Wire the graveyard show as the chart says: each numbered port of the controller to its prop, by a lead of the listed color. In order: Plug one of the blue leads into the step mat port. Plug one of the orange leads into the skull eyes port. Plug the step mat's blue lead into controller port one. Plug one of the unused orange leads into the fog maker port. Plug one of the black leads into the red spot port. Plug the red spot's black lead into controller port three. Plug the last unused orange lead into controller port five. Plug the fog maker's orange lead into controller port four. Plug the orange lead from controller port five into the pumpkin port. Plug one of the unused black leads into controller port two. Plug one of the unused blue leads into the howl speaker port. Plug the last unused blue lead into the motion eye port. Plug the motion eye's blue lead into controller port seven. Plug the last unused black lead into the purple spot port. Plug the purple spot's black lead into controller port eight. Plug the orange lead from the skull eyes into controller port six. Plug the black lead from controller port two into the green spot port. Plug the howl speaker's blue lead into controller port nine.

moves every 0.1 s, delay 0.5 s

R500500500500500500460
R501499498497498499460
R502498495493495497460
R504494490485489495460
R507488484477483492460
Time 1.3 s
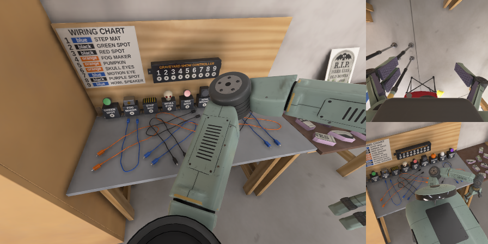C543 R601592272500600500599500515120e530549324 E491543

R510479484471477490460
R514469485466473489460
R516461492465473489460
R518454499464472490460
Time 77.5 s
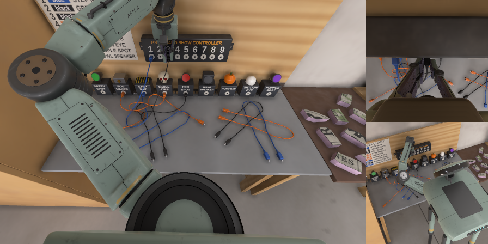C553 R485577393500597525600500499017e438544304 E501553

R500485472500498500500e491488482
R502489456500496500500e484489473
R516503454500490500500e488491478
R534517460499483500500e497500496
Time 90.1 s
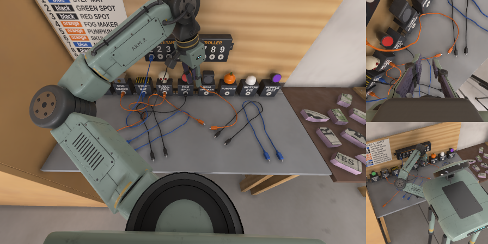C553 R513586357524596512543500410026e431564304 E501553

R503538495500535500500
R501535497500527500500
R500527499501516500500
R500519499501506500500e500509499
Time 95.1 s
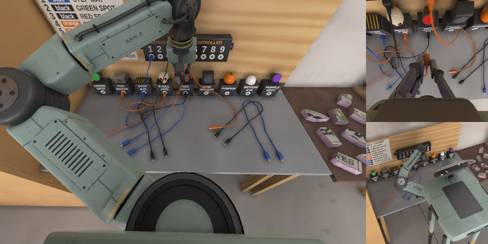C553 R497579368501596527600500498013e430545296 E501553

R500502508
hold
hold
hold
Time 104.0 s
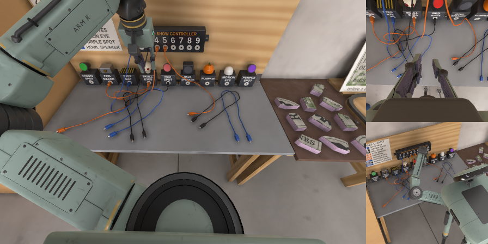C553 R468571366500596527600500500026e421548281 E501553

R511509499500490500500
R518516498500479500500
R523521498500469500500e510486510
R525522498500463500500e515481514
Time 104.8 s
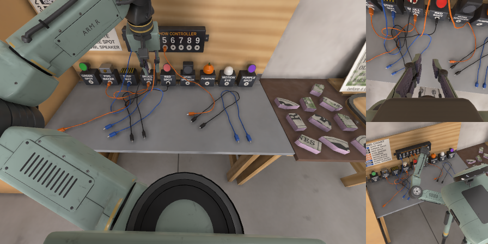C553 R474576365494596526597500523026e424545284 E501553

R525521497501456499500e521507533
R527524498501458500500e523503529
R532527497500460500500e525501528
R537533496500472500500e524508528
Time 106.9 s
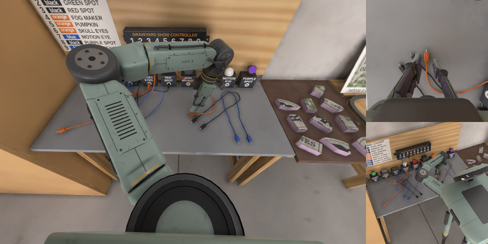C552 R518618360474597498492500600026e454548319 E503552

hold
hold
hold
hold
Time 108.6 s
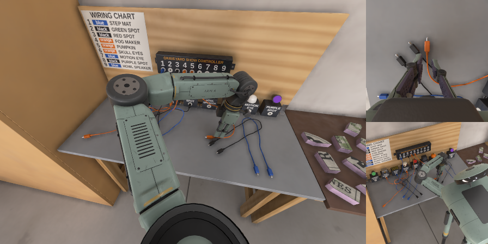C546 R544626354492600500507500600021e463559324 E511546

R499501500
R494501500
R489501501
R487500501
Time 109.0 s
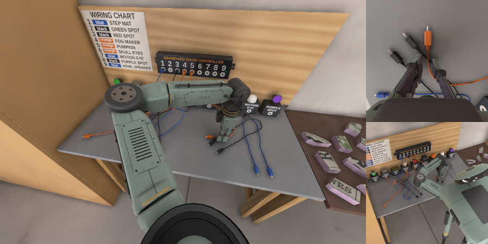C546 R546631354500600500508500600021e461562324 E511546

R487500501
R487500501
R486500501
R486500501
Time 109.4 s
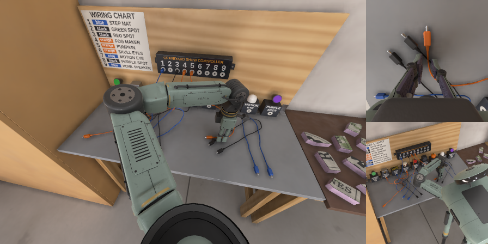C546 R544632354500600500508500600021e459563323 E511546

R488500501
R492500501
R498500501500500502500
R502500500501500510500e520486510
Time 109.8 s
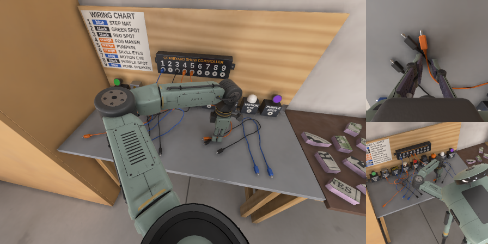C546 R539632354500600500508500600021e454563320 E511546

R505500500501500517500
R504500500501500513500
R502500500501500505479
hold
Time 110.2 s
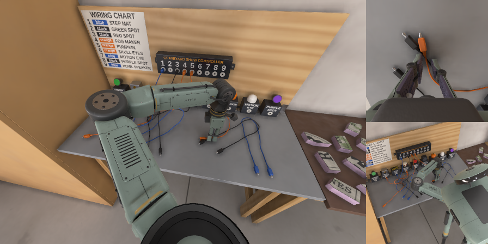C546 R534632355500600500508500600021e452563319 E511546

R500499499500500500500
R500500500
hold
hold
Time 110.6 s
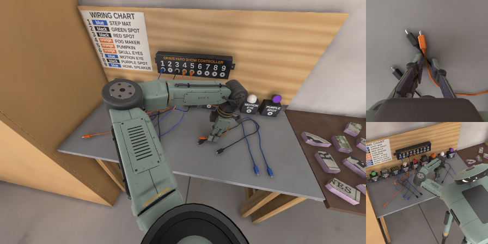C546 R536632355483598501508500600021e462558323 E511546

hold
hold
hold
hold
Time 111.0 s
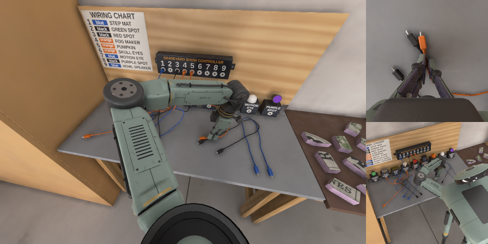C546 R536632355482598501508500600003e462558323 E511546

R500497500
R501494502500501500500
R502492506500506500500
R504491510500511500500
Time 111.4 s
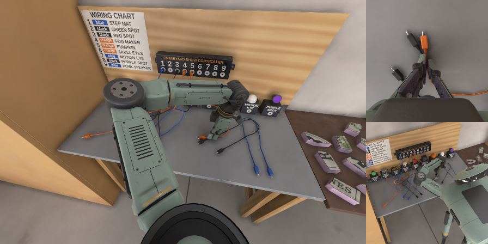C546 R536632355483598501508500600002e462558323 E511546

R505495514500516500500e505498502
R505500516500519500500e506501503
R504506513500516500500e504504503
R503509508500509500500
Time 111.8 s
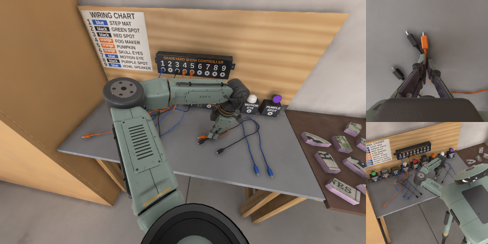C546 R536630356483598502511500599002e463557323 E511546

R502508505
R501505502501501500523
R500502501
R500501500500500500500
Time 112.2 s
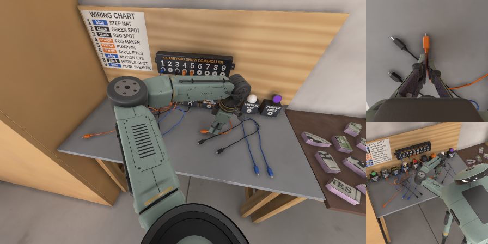C546 R538629362484598506535500594002e465558324 E511546

hold
hold
hold
R500500500
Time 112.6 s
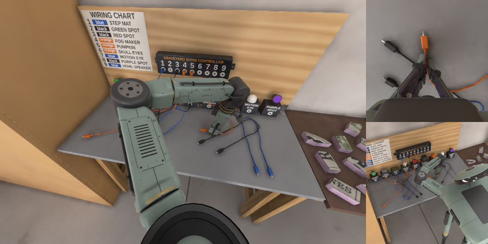C546 R539632363484598507538500592007e465559325 E511546

R500496500
R499490500500499500500
R494481501501494502500
R488476503502489504500
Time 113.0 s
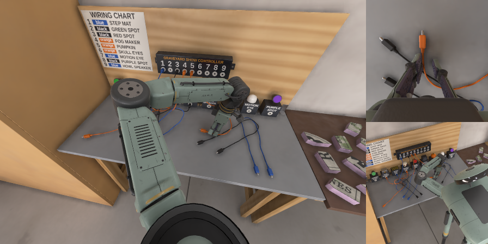C546 R539631363484598507538500593025e465559325 E511546

R483479504501486505500
R482487504501486505500e501487496
R485494503501490504500
R490497503
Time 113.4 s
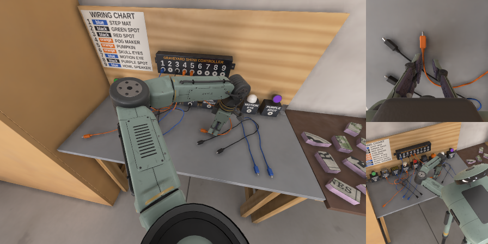C546 R538627363483598507535500594026e465557325 E511546

R495499501500499501500
hold
R500500500
hold
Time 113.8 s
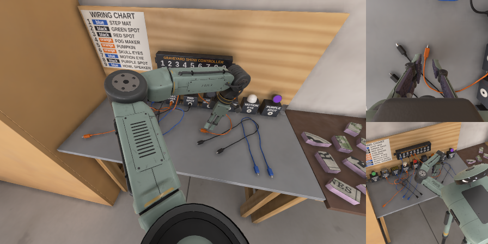C546 R531621365475597505517500599026e465551323 E511546

hold
hold
hold
hold
R500503499500507500500
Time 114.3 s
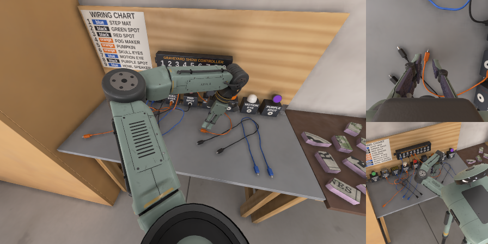C546 R529620365474597504516500599026e465551322 E511546

R500507497499513500500
R499510497499515499500
R499512497500515499500
R499515499500509500500e495504499
R500518499500504500500
R501516500
R500512500
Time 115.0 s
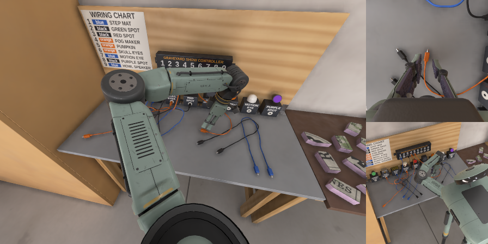C546 R529622364475597507528500596026e463553322 E511546

R500506500
hold
R500501500
R500501500500500500474
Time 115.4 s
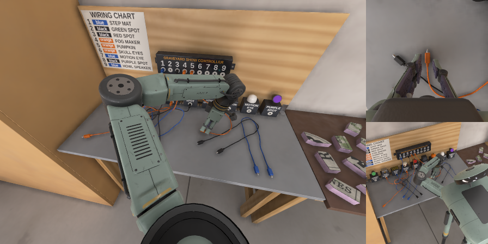C546 R529629364477597510539500592026e461556322 E511546

hold
hold
hold
hold
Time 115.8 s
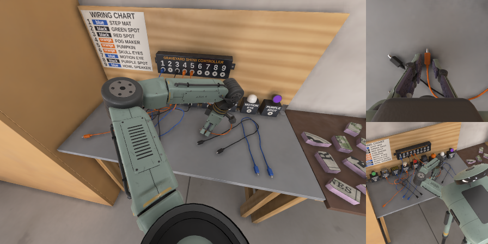C546 R529631364477597510539500592026e461557323 E511546

hold
hold
hold
hold
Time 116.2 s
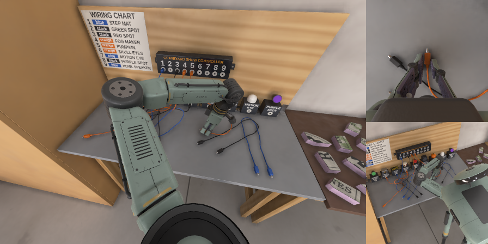C546 R529632364477597510539500592014e462557323 E511546

hold
R500491500
R500480500
R502463501e503480495
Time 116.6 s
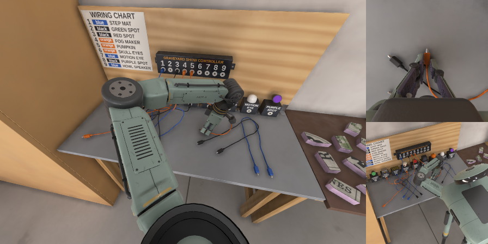C546 R529632364477597510539500592013e462557323 E511546

R507451503e508476496
R523453510500502500500e523480504
R538465517500506501500e538488513
R542484519500520501500e535498514
R538500517500535500500e522506511
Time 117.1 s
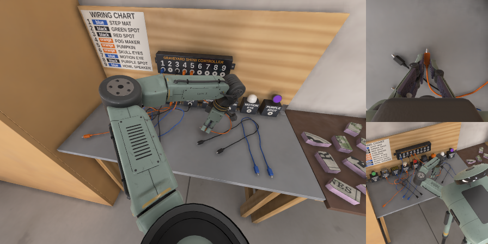C546 R530623364477597510539500592013e462553321 E511546

R531508515501543499500e510511508
R526510514501543499500e504513506
R525513515500544500500e501515505
R523515516500544500500e500517505
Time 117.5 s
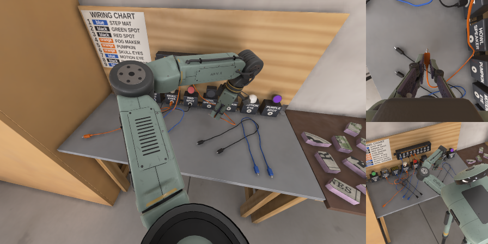C546 R543608370478597512551501586013e474547325 E511546

R519520518501542500500e497521505
R514525520501538499500e496524505
R510529523500526499500e502523506
R506529524500512500500e508519506
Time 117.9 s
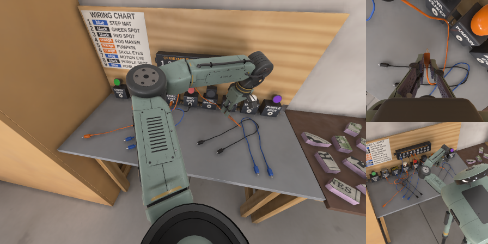C546 R555612377490597523593501537013e478553328 E511546

R504520520501504500500
R502511514
R500504507
hold
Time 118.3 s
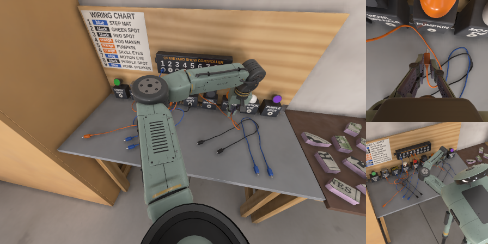C546 R562622385504597525599500485013e479562331 E511546

hold
hold
hold
hold
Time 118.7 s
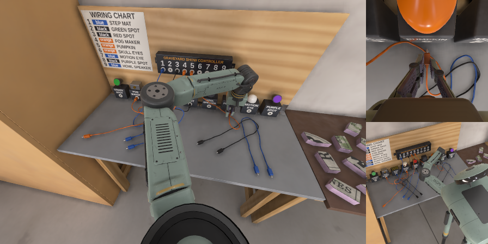C546 R563627392504597525598500481013e481566332 E511546

hold
R501500503
R502501506
R502501508
R501500509
R501499508500500499500
R502499507
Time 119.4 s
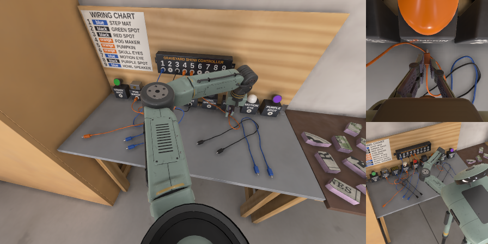C546 R563627392504597525598500482013e482566332 E511546

R502500508
R502500509
R502500509
R502501509
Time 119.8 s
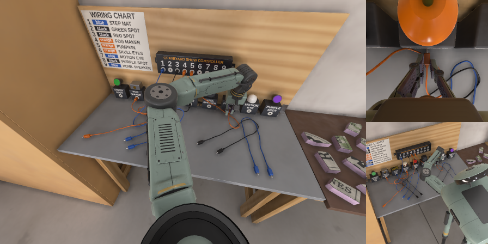C546 R564628395505597525598500482013e484567333 E511546

hold
hold
R500501502
R500501498
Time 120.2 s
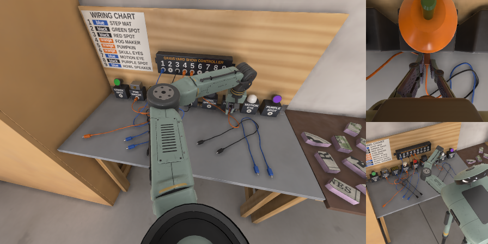C546 R564628397505597524598500482013e486568334 E511546

R500500497
R500500498
hold
R500500498
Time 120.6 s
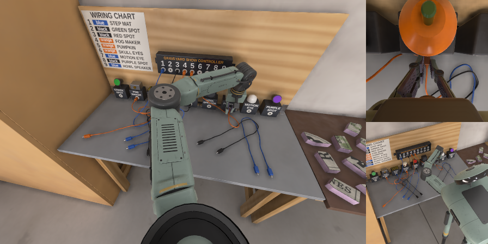C546 R564628397505597524598500482013e486568334 E511546

R500500500500500500500
hold
hold
hold
R500500500500500500513
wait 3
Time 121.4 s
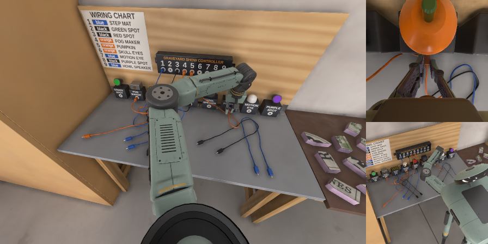C546 R564628397505597526598500482013e485568333 E511546

R500499499
R499494496
R498486492
R492474484499503500500
R485464476499507500500e476480490
